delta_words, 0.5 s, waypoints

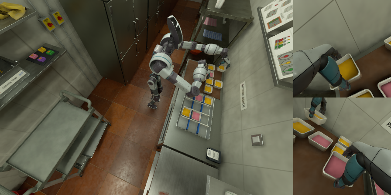R 859 1172 975, 1 100 -1, 93 -1 -37, 98, tips 22 0 153, 30 117 155, 5 118 155. L 1213 1169 1160, 1 100 0, -93 0 36, 98, tips 22 0 154, 29 -117 155, 6 -118 155. Base. Camera 1288, 3 89 46, 100 -3 0

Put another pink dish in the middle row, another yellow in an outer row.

R left 33 up 28 near 90 cw 1 close 15t501536499i499476501m500488500 L left 71 up 28 near 57 tipaway 0 close 14t501469500i500520502m500512500 B500500500
